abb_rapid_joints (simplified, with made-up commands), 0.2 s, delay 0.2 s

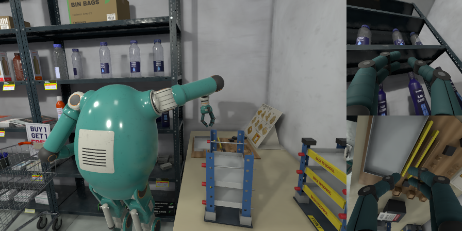R joints 99 70 -99 81 99 -78 82, 527 -386 168, -1 -16 -99, 61 -78 11, 13, tips 0 -16 145, 12 14 147, -12 14 146. L joints -19 29 -9 128 17 54 71, 286 248 320, 50 -25 83, -5 -96 -26, 13, tips 0 15 145, 12 -15 146, -12 -15 146. Torso joints 479. Base. Camera -845 -549 539, 93 29 -21, 29 -96 -3
T_ROB_R: MoveAbsJ [98.7,69.9,-98.9,80.8,98.9,-77.8,81.6], v10, fine, tool0;
T_ROB_R: g_MoveTo 13.1;
T_ROB_R: Set_thumb [0.0,-15.7,145.4];
T_ROB_R: Set_index [11.5,14.5,146.5];
T_ROB_R: Set_middle [-11.5,14.5,146.3];
T_ROB_L: MoveAbsJ [-19.3,29.5,-9.3,127.8,17.1,53.7,71.5], v10, fine, tool0;
T_ROB_L: g_MoveTo 12.8;
T_ROB_L: Set_thumb [0.0,15.3,145.2];
T_ROB_L: Set_index [11.5,-14.6,146.3];
T_ROB_L: Set_middle [-11.5,-14.7,146.4];
Set_torso [478.7];
Set_base [0.0,0.0,0.0];

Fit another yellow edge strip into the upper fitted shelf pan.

T_ROB_R: MoveAbsJ [87.9,58.0,-96.6,51.3,107.2,-78.0,83.8], v600, fine, tool0;
T_ROB_R: g_MoveTo 13.7;
T_ROB_R: Set_thumb [0.0,-16.1,145.7];
T_ROB_R: Set_index [11.5,14.8,146.6];
T_ROB_R: Set_middle [-11.5,14.8,146.4];
T_ROB_L: MoveAbsJ [-19.3,29.5,-9.3,127.7,17.1,53.8,71.5], v10, fine, tool0;
T_ROB_L: Set_thumb [0.0,14.5,145.2];
T_ROB_L: Set_index [11.5,-14.7,146.2];
Set_base [-0.1,-0.1,0.0];
